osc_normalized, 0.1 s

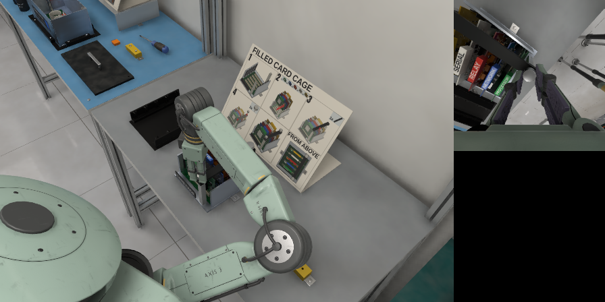R 594 48 161, 0 0 -100, -97 -23 0, 23. Base. Camera 75 -324 989, 57 32 -76, 48 -88 0

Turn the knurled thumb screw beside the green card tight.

[0.003, 0.001, 0.000, 0.000, -0.001, -0.302, 1.00, 0.000, 0.000, 0.000]
